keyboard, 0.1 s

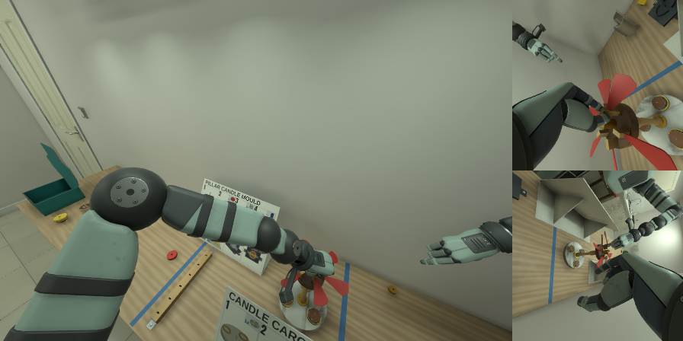R 464 426 261, -8 93 36, -98 -1 -20, 33, tips 13 7 104, 13 71 105, 5 36 62, -9 34 55. L 166 496 263, 6 96 29, -100 4 7, 0, tips 13 -30 104, 14 -45 106, 6 -37 53, -9 -37 47. Base. Camera 747, 0 51 86, 100 0 0

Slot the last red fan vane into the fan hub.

L> f2 e1
